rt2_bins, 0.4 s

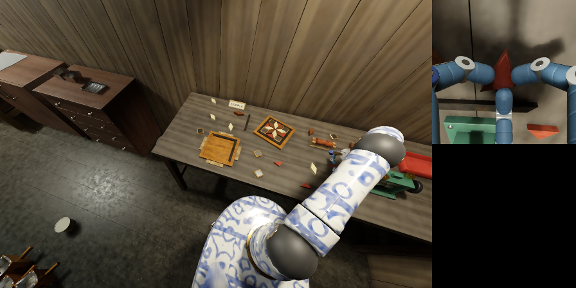R 565 -323 828, 0 -1 -100, 91 -42 1, 19, tips 0 -19 132, 14 8 132, -15 8 132. Base. Camera 7 175 1584, 52 19 -83, 34 -94 0

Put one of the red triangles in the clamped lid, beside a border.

0 123 157 142 130 129 145 248 128 128 128 128 128 128 128 128 128 128 128 128
